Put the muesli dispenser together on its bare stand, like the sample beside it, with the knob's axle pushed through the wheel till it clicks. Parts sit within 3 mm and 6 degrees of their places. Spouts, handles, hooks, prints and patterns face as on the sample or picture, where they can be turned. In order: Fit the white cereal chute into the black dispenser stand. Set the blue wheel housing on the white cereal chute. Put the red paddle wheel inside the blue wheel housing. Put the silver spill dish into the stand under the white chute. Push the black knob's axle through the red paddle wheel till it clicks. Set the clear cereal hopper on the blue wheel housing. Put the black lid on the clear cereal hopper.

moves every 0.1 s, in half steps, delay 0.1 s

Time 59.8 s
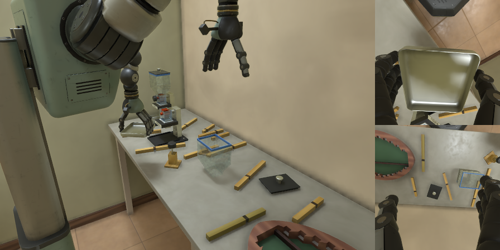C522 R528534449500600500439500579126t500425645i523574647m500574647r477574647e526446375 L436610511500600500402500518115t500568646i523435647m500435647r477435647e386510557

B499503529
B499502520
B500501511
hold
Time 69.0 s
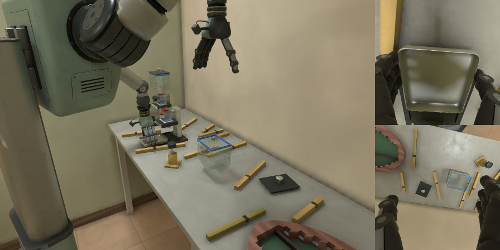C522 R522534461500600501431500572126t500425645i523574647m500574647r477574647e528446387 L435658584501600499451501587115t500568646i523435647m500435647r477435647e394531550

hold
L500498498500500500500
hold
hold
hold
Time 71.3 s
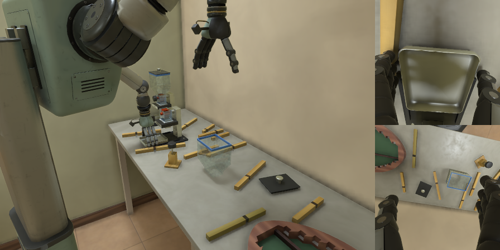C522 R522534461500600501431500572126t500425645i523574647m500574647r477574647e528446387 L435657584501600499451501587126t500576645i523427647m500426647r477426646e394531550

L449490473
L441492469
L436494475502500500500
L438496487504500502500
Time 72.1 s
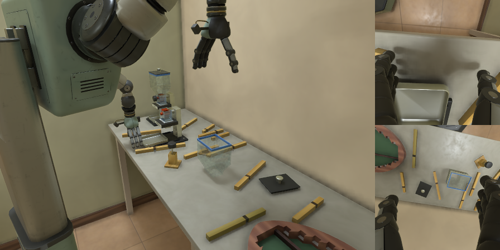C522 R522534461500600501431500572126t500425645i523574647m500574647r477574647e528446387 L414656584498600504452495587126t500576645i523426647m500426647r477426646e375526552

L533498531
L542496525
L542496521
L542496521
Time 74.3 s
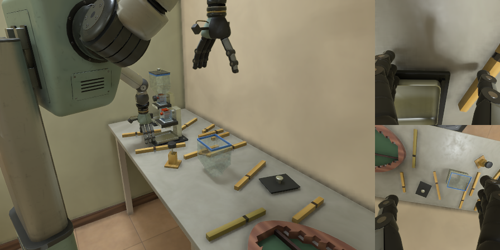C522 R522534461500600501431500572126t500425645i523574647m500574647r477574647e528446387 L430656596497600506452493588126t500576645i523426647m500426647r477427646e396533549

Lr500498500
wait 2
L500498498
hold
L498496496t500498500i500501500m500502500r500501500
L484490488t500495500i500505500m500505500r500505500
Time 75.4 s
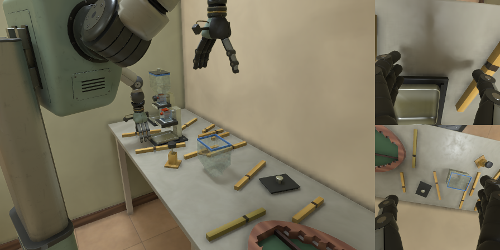C522 R522534461500600501431500572126t500425645i523574647m500574647r477574647e528446387 L424651591497600507451493587112t500566645i523436647m500437647r477436647e386528552

L499442446498494500500t500493500i500511500m500510500r500510500
L519446442498494500500t500494500i500511500m500511500r500510500
L531452441498494500500t500493500i500511500m500511500r500511500
L539458443498494500500t500492500i500511500m500512500r500512500
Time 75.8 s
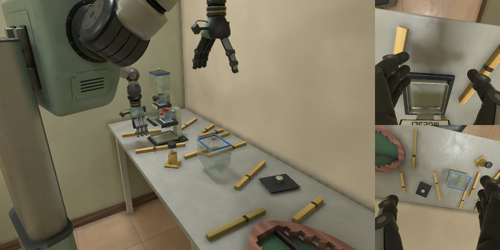C522 R522534461500600501431500572126t500425645i523574647m500574647r477574647e528446387 L425640580497600506447494585091t500558645i523450647m500449647r477449647e375520553

L541462443496494500500t500492500i500511500m500512500r500512500e514484502
L545464445498494498500t500491500i500505500m500505500r500505500e526484504
L547466445498494498500t500490500i500505500m500505500r500505500e532490505
L549470445498494500500t500490500i500503500r500503500
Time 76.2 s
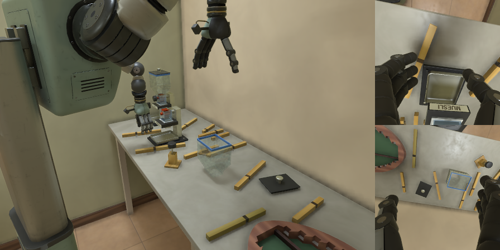C522 R522534461500600501431500572126t500425645i523574647m500574647r477574647e528446387 L435632568498600505443495582072t500550645i523460647m500460647r477460647e376516554

L553470445498494500500t500495500i500501500m500501500r500501500
L553474445498494500500i500503500m500503500r500503500
L553476447498494500500i500501500m500501500r500501500
L553478445498494500500t500496500
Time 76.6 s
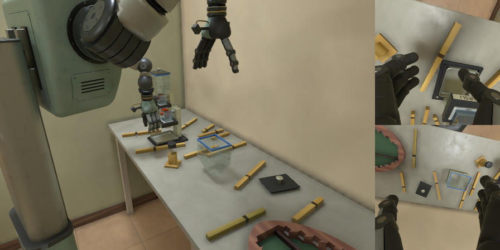C522 R522534461500600501431500572126t500425645i523574647m500574647r477574647e528446387 L446626557498600503440496580063t500544645i523462647m500463647r477462647e383515554

L555480443498494498500
L553484445498494498500t500495500
L555484445498494500500t500495499i500503500m500503500r500504500e558498491
L553488445498494500500t500499500i500501500m500500499r500501500
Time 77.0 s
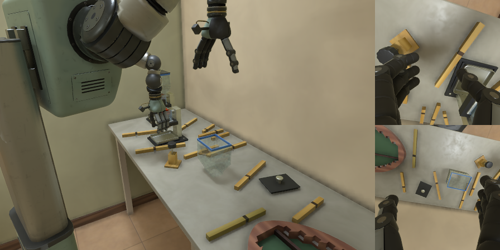C522 R522534461500600501431500572126t500425645i523574647m500574647r477574647e528446387 L458623545499600502436498577059t500540645i523463647m500463647r477463647e393516554

L555490443t500499500m500499500
L553496443500496500500i500499500m500499500r500499500
L551498445500494500500r500499500
L541502451498494498500
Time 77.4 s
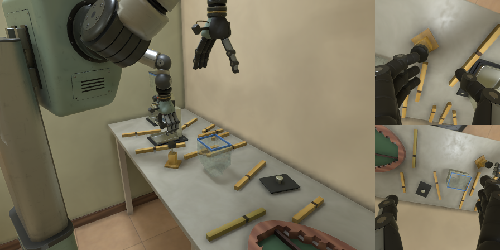C522 R522534461500600501431500572126t500425645i523574647m500574647r477574647e528446387 L471621534499600501433499574058t500538645i523464647m500463646r477464647e406517551

L533504461498496498500
L516502478
hold
L498498500
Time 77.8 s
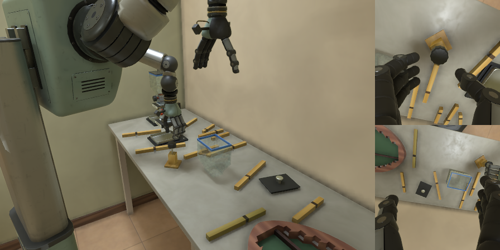C522 R522534460500600501431500572126t500425645i523574647m500574647r477574647e528446387 L477622527500600500431500573057t500538645i523463647m500463646r477464647e414519548

hold
L498498498
hold
L496508498
L492524498
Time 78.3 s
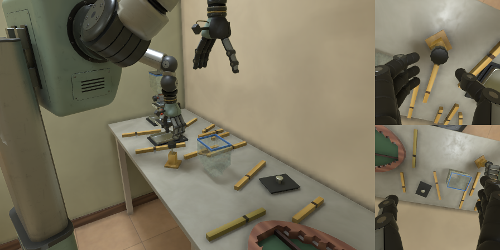C522 R522534461500600501431500572126t500425645i523574647m500574647r477574647e528446387 L477622527500600500431500573057t500538645i523463647m500463646r477464647e414519548

L490540498500502500500e506518494
L490550498e506524492
L490550498e504526492
L494542498
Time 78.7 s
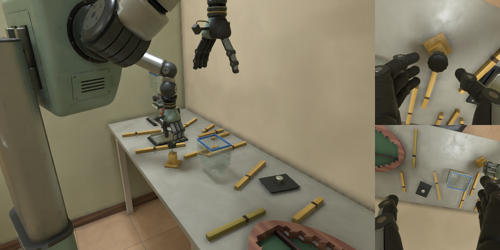C522 R522534461500600501431500572126t500425645i523574647m500574647r477574647e528446387 L475630527500600500432500573057t500538645i523463647m500463646r477464647e414523547

L498526498
L498510500
hold
hold
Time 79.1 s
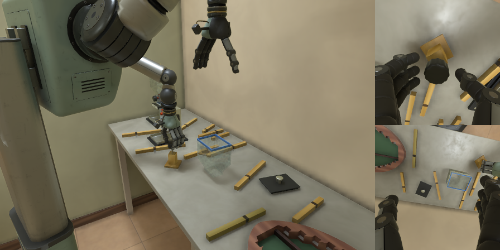C522 R522534461500600501431500572126t500425645i523574647m500574647r477574647e528446387 L475636527500600500432500573057t500538645i523463647m500463646r477464647e414526546

hold
hold
hold
L496500500
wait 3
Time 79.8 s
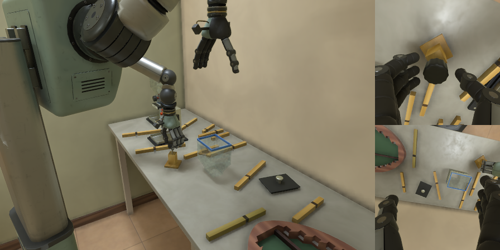C522 R522534461500600501431500572126t500425645i523574647m500574647r477574647e528446387 L474636527500600500432500573057t500538645i523463647m500463646r477464647e414527546

Lt500496500i500504500m500503500r500504500
Lt500493500i500507500m500507500r500507500
Lt500490500i500510500m500510500r500510500
Lt500488500i500511500m500511500r500511500
Lt500488500i500512500m500512500r500512500
Lt500487500i500512500m500512500r500512500
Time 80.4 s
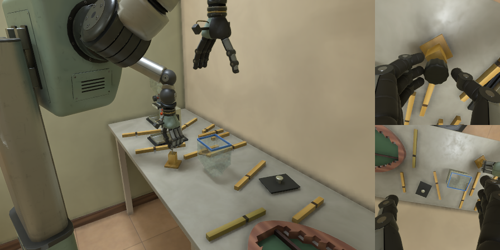C522 R522534461500600501431500572126t500425645i523574647m500574647r477574647e528446387 L474636527500600500432500573040t500530645i523472647m500472647r477473647e414527546

Lt500500499i500512500m500499500r500512500
Lt500491497i500501499m500506498r500502499
Lt500483493i500502497m500512495r500503497
Lt500479492i500503497m500514496r500503497
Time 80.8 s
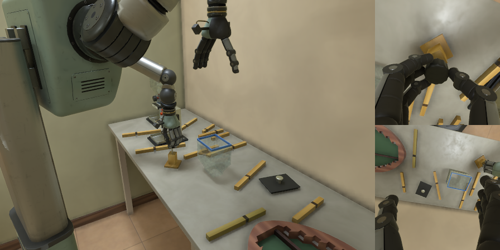C522 R522534460500600501431500572126t500425645i523574647m500574647r477574647e528446387 L474636527500600500432500573036t500526646i523485647m500473648r477484647e414526546

L498486498t500485495i500502499m500513496r500503498
L498466498t500486496i500502500m500517496r500506499
L498442498m500518496r500506498
L498418498
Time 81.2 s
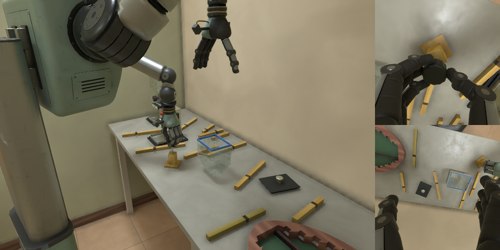C522 R522534461500600501431500572126t500425645i523574647m500574647r477574647e528446387 L474633527500600500432500573034t500522644i523485645m500471647r477482646e413525547

L494404500502502496500
L486408506506502490500t500484494i500502499m500518495e462450521
L476422516510504480500t500482493i500503499m500519495r500506498e436456525
L463442527515506472500t500481493i500504499m500520495r500507498e405466526
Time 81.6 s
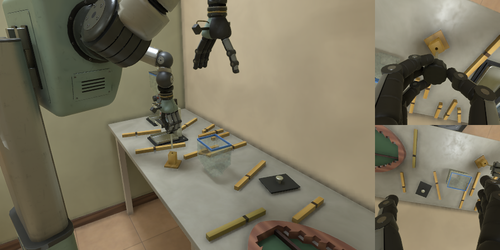C522 R523534460500600501431500572126t500425645i523574647m500574647r477574647e528446387 L473615528504600503433501574033t500523645i523485645m500471647r477483646e407515551

L451460537517506470500t500480492i500504498m500521494e388484520
L445468543519506468500
L443476545519506466500i500503499
L441482547519504466500
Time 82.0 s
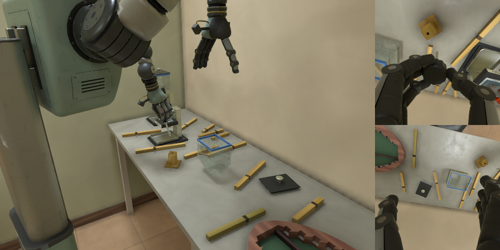C522 R522534461500600501431500572126t500425645i523574647m500574647r477574647e528446387 L465605535526596514437506577033t500522644i523487644m500471647r477483646e384511555

L441488547521504466500
L443490545521506466500
L445492545521506468500
L443494549523504466500
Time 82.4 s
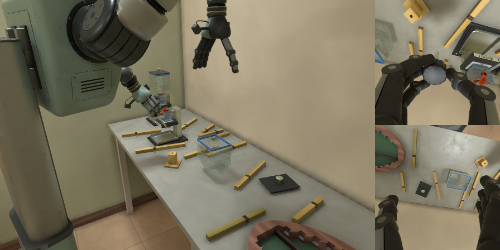C522 R522534461500600501431500572126t500425645i523574647m500574647r477574647e528446387 L453602546548584526441509580033t500522644i523486644m500471647r477483646e349513548

L443500549523504466500
L443502549523504466500
L443506551525504466500
L443510549525504466500
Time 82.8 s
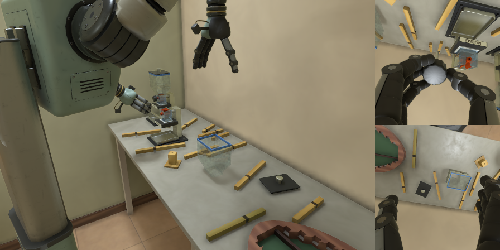C522 R522534461500600501431500572126t500425645i523574647m500574647r477574647e528446387 L440602557566566536445509583033t500522644i523486644m500471647r477483646e328511536

L441516547525504468500
L443520545525502468500
L447528543525502468500
L449538539525502468500
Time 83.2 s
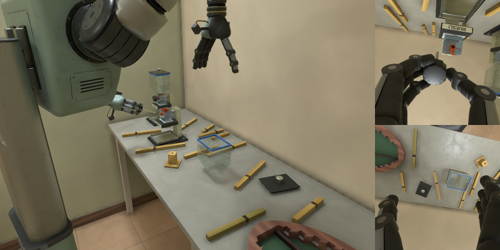C522 R522534461500600501431500572126t500425645i523574647m500574647r477574647e528446387 L428605568579542544449506586033t500522644i523486644m500471647r477483646e327513534

L459548529523502468500
L470558519523500468500i500504498m500522493e566628499
L488558512523500470500e559642473
L508552508518498476500e551630459
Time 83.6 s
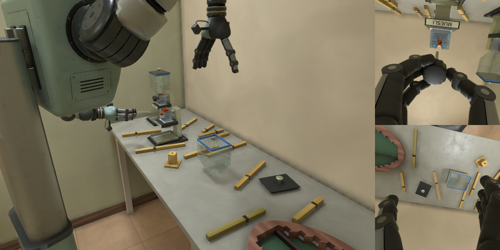C522 R522534461500600501431500572126t500425645i523574647m500574647r477574647e528446387 L419615576587515547452502588033t500522644i523487644m500471647r477483646e339533538

L528532511510498484500e541590467
L538512517504498492500e524544482
L534500517e512514496
L518498508e504504500
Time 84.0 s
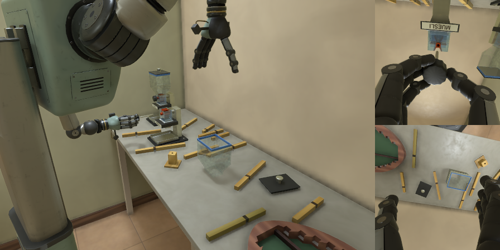C522 R522534461500600501431500572126t500425645i523574647m500574647r477574647e529446387 L423622578588500547453500588033t500522644i523487644m500471647r477483646e347553531

hold
hold
hold
hold
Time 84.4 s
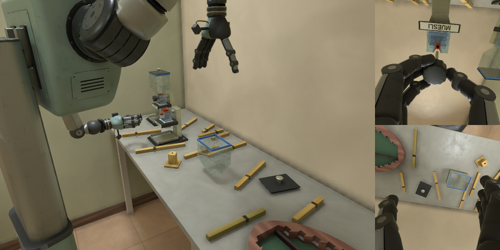C522 R522534461500600501431500572126t500425645i523574647m500574647r477574647e528446387 L425623580588500548452500588033t500522644i523487644m500471647r477483646e347553531

hold
L502496496
hold
hold
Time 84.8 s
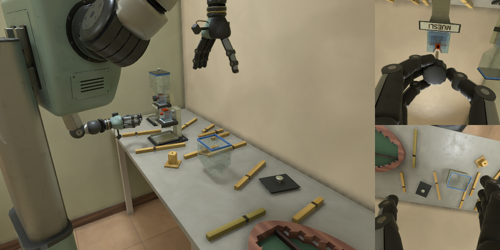C522 R522534461500600501431500572126t500425645i523574647m500574647r477574647e528446387 L425622580588500548452500588033t500522644i523487644m500471647r477483646e347553531

hold
L502498498
L506500502
L508502504
L508502504500502498500
L508502504
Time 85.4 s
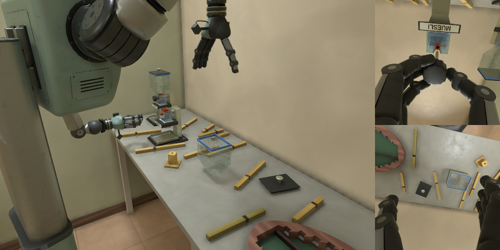C522 R522534461500600501431500572126t500425645i523574647m500574647r477574647e528446387 L426623580588500548452500588033t500522644i523487644m500471647r477483646e348553531

L508502504
L508502504e500508494
L510502504500502500500
L508502502
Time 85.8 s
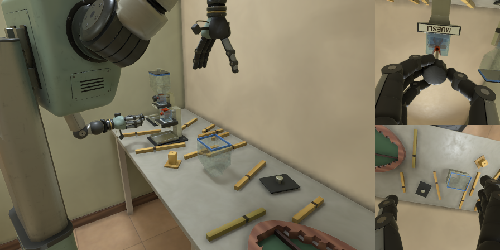C522 R522534461500600501431500572126t500425645i523574647m500574647r477574647e528446387 L428624582588499547453501588033t500522644i523487644m500471647r477483646e349555530

L510498502t500481493i500503499m500523492r500506498
L510498502
L510498504
L510498502
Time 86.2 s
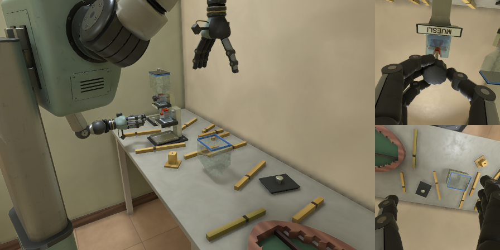C522 R522534461500600501431500572126t500425645i523574647m500574647r477574647e528446387 L430624583589499546454501589033t500522644i523487644m500472647r477483646e350556530

L510498502e500506496
L508496504
L508498502
L510496504
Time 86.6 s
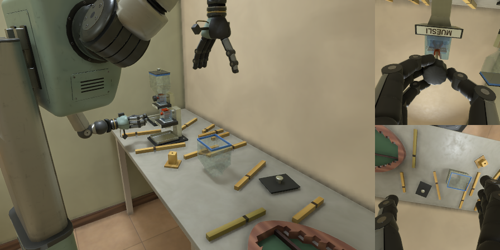C522 R522534461500600501431500572126t500425645i523574647m500574647r477574647e528446387 L432625584589499546454501589033t500522644i523487644m500472647r477483646e350557530

L510498502
L510498502
L510498502
L510498502
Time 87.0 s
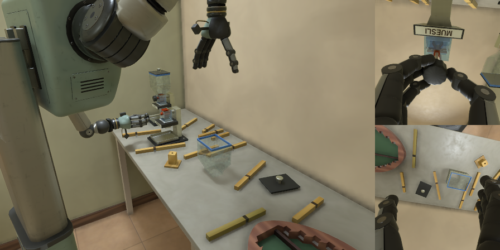C522 R522534461500600501431500572126t500425645i523574647m500574647r477574647e528446387 L434625586589499546454501589033t500522644i523487644m500472647r477483646e352558530

L510498502
L510496504
L510496504
L510498504
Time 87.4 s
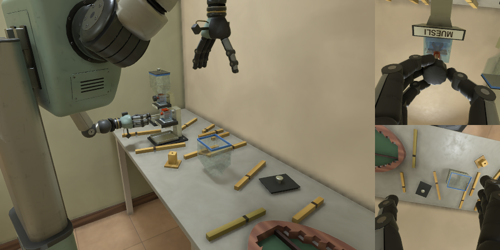C522 R522534461500600501431500572126t500425645i523574647m500574647r477574647e528446387 L436625587589499546454501589033t500522644i523487644m500472647r477483646e353558530

L510498502
L510496502
L510496502
L510498502
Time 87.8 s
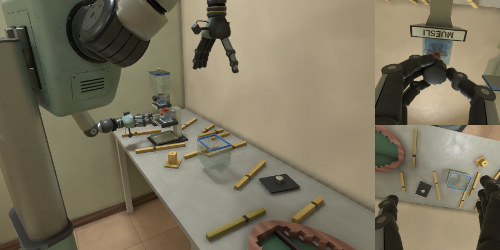C522 R522534461500600501431500572126t500425645i523574647m500574647r477574647e528446387 L438625588589499546454501589033t500522644i523487644m500472647r477483646e354559530

L510498502
L510496502
L510496504
L510498504
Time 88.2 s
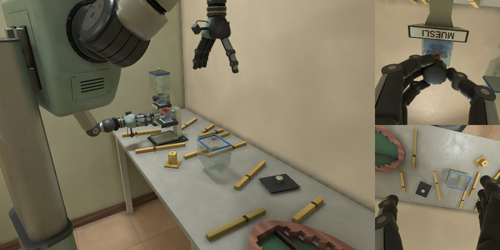C522 R522534461500600501431500572126t500425645i523574647m500574647r477574647e528446387 L441625589589499546454501589033t500522644i523487644m500472647r477483646e356559531

L510498502
L510496502
L510496502
L510498502
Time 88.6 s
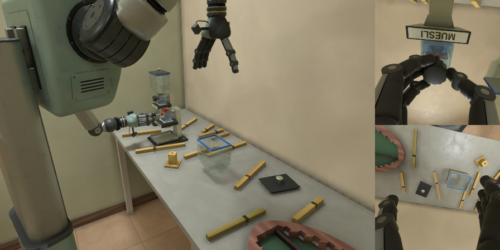C522 R522534461500600501431500572126t500425645i523574647m500574647r477574647e528446387 L443625591589499546454501589033t500522644i523487644m500472647r477483646e357560531

L510498502
L510498502r500505499
L510498502
L510496502
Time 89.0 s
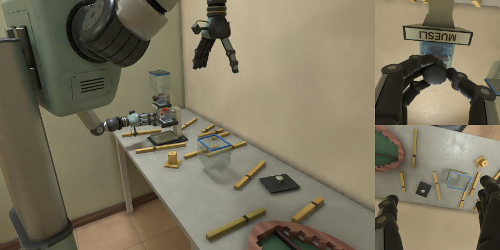C522 R522534461500600501431500572126t500425645i523574647m500574647r477574647e528446387 L445625592589499546454501589033t500522644i523487644m500472647r477483646e359560531

L508496504
L508498504
L510498504
L512496502
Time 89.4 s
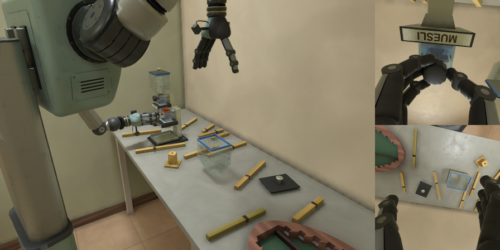C522 R522534461500600501431500572126t500425645i523574647m500574647r477574647e528446387 L447625593589499546454501589033t500522644i523487644m500472647r477483646e360561531

L510496502
L508498502
hold
L500496498
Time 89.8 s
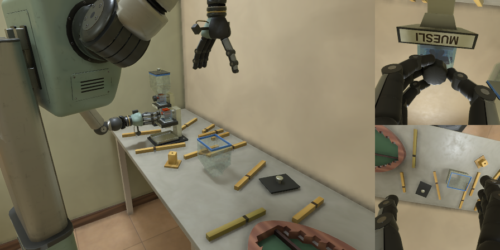C522 R522534461500600501431500572126t500425645i523574647m500574647r477574647e528446387 L449625594589499546454501589033t500522644i523487644m500472647r477483646e361561531

hold
L500498498
Lm500524491
hold
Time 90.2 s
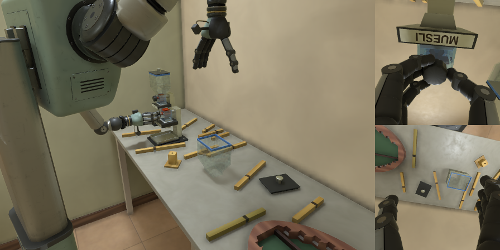C522 R522534461500600501431500572126t500425645i523574647m500574647r477574647e528446387 L449625594589499546454501589033t500522644i523487644m500472647r477483646e361561531

hold
hold
L506498500
L510498502500502498500
L512496502
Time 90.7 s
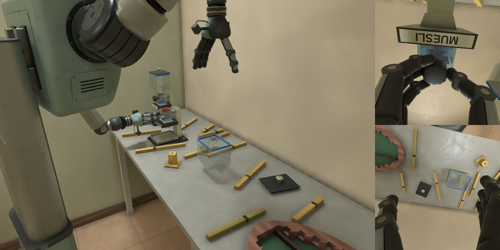C522 R522534461500600501431500572126t500425645i523574647m500574647r477574647e528446387 L449625594589499546454501589033t500522644i523487644m500472646r477483646e362561531

L516496504
L518496506
L518496506
hold
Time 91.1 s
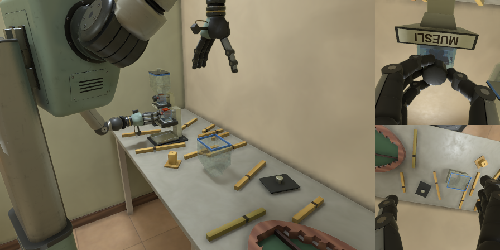C522 R522534461500600501431500572126t500425645i523574647m500574647r477574647e528446387 L449625594589499546454501589033t500522644i523487644m500471646r477483646e363562530

L502498498t500479492m500518497r500508497
hold
hold
hold
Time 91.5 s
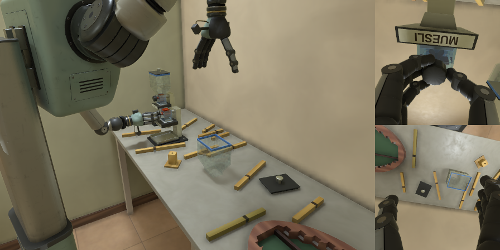C522 R522534461500600501431500572126t500425645i523574647m500574647r477574647e528446387 L449625594589498546454501589033t500521644i523487644m500470647r477482646e363562530

L506498498
hold
L504498498
L498498494
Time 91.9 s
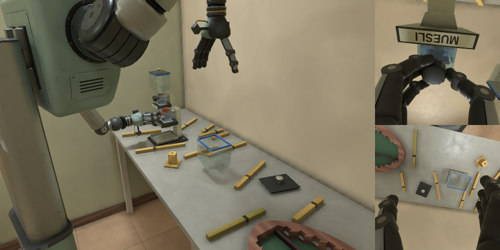C522 R522534461500600501431500572126t500425645i523574647m500574647r477574647e528446387 L449625594589498546454501589033t500520644i523486644m500470647r477482646e362562530

L494498492
L494498492
hold
Lt500481492i500505499m500520495
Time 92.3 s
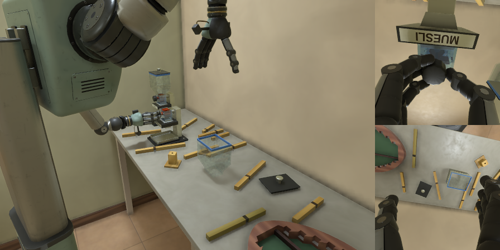C522 R522534461500600500431500572126t500425645i523574647m500574647r477574647e528446387 L449624594589499546454501589033t500521644i523486644m500470647r477482646e362561531

hold
L498496496
hold
hold
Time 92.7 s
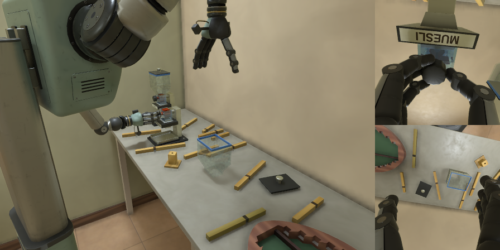C522 R522534461500600501431500572126t500425645i523574647m500574647r477574647e528446387 L449624594589499546454502589033t500521644i523487645m500470647r477482646e361561531

hold
L500496496
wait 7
Lt500483493i500504498m500519495r500508497
Lt500492497i500502499m500509498r500503499
Lt500501500i500499500m500500501r500499500
Lm500499500
Li500499500m500499500r500499500
Lt500500499i500499500m500499500r500499500
Lt500501500i500497500m500498500r500498500
Lt500506500i500491501m500495499r500492500
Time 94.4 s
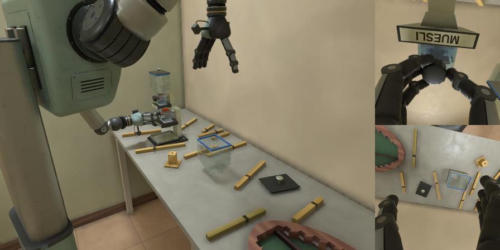C522 R522534461500600501431500572126t500425645i523574647m500574647r477574647e528446387 L449624594589499546454501589037t500523644i523486645m500468648r477481646e361561531

Lt500511500i500483501m500493499r500486500
L500498498t500514500i500479501m500491499r500484500
Lt500513500i500482501m500490499r500487500
Lt500512501i500486501m500490500r500489500
